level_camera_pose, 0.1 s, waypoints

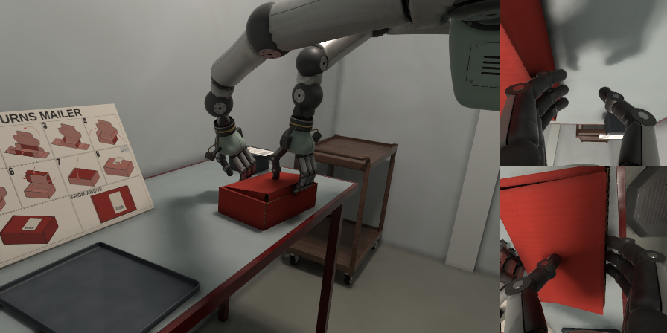R 124 312 975, -10 99 9, 75 14 -64, 62, tips 0 -42 145, 23 37 147, 0 37 147, -23 37 147. L -18 337 1085, 25 92 29, -76 0 65, 42, tips 0 31 145, 23 -32 146, 0 -29 147, -23 -29 146. Base. Camera 407, 2 28 96, 100 -6 0
R531578494490599509575514436062t500500500i500500500m500500500r500500500 L495584521525592529424500565042t500500500i500500500m500500500r500500500 B500500500

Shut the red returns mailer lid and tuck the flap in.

R532580493500600501576501435047t500510499i500496500m500496500r500496500 L495584521524593529424500565042i500502500m500499500r500501500
